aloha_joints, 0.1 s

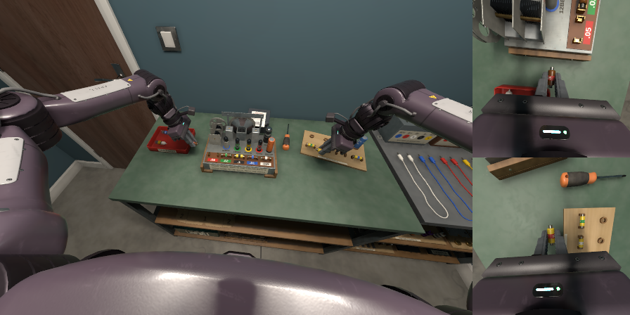R joints 97 55 -104 83 -67 13 41, 577 -297 112, 16 25 -96, 97 -21 11, 13. L joints 96 45 -109 72 -66 26 32, 580 250 88, 0 -35 -94, -100 -1 0, 13. Torso joints 724. Base. Camera 131 8 607, 60 7 -80, 11 -99 0
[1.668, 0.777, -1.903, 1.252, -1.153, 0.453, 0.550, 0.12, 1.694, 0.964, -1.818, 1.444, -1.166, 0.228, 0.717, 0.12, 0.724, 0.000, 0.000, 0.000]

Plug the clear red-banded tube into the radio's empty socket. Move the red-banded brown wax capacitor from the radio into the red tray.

[1.655, 0.720, -1.985, 1.047, -1.140, 0.557, 0.413, 0.00, 1.669, 0.968, -1.781, 1.594, -1.148, 0.174, 0.839, 0.00, 0.728, 0.000, 0.000, 0.000]
